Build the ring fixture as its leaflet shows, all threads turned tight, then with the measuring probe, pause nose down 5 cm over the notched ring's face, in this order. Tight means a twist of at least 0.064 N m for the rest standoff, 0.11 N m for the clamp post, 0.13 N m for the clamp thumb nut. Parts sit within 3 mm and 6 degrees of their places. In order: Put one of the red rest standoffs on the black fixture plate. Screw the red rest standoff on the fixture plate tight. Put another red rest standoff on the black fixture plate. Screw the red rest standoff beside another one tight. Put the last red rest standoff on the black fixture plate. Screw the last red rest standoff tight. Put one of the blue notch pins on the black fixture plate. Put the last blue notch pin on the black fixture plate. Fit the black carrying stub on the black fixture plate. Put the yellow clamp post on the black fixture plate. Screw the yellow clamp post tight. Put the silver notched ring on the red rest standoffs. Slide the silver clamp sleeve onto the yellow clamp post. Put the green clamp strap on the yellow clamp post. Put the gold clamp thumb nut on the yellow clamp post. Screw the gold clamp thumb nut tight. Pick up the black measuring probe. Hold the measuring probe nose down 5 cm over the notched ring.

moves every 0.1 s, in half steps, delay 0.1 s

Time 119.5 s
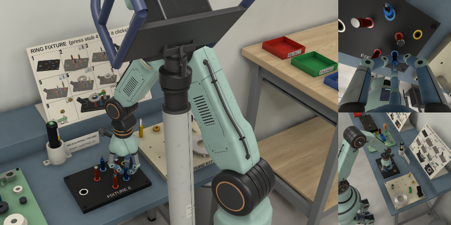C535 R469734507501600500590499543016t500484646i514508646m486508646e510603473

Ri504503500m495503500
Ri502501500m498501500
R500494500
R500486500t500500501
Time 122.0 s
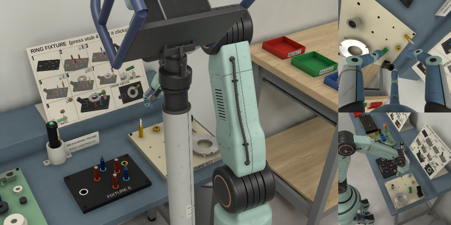C535 R501702557490597522430477568062t500461647i534519646m466519647e531597476

R562532600494406475500
R559546595491404478500
R554562589489404480500
R544582573488406484500
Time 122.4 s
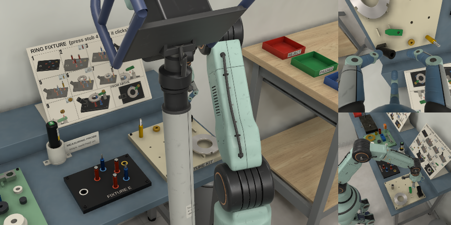C535 R515710578495599510400494504062t500461647i534519646m466519647e532612498

R534596556490412488500
R519596533493438493500
R508584515497466495500
R501560504500484498500
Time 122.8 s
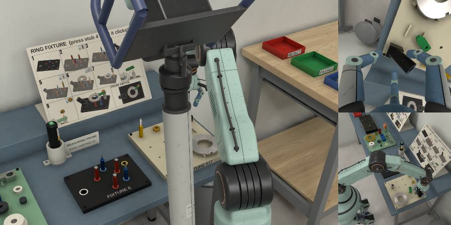C535 R522729589499600500413499451062t500461647i534519646m466519647e532628513

R500538500
R500518498
hold
hold
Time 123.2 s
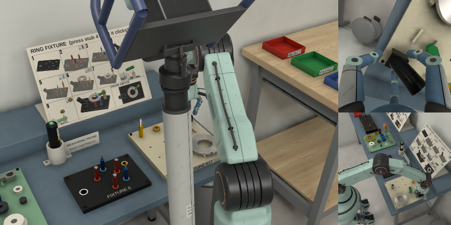C535 R522737589500600500415500447062t500461647i534519646m466519647e532630514

R498500500
hold
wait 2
Rt500506500i496498500m504498500
R498500498
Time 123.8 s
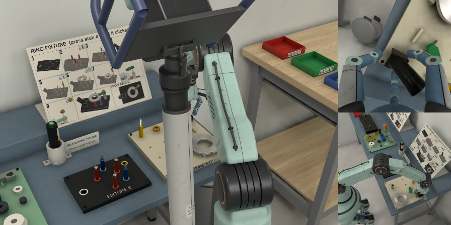C535 R522737589500600500415500447061t500461647i534519646m466519647e531630514

Rt500506500i496498500m504498500
Rt500506500i496498500m504498500
Rt500506500i496498500m504498500
Rt500506500i496498500m504498500
